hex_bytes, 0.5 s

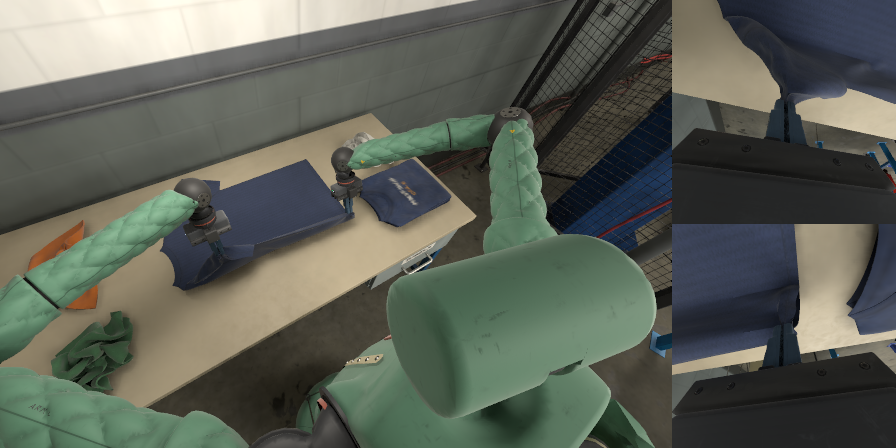R 133 929 711, 19 94 -29, 83 0 55, 2. L -275 825 449, 14 97 -22, 83 0 55, 3. Base. Camera 1828, 7 82 57, 100 -9 0

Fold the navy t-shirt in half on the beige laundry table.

8447FA84C7F3758805FFF8257DD90C7F477B811FFF800800800
